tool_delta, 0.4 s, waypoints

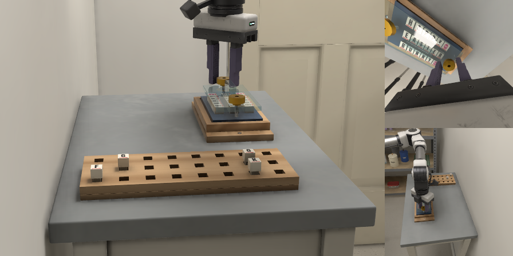R 58 242 1081, -1 100 0, -81 -1 59, 34. Base. Camera 1168, 0 30 95, 100 0 0

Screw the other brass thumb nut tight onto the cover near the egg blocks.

R500500500500500395500 B500500500
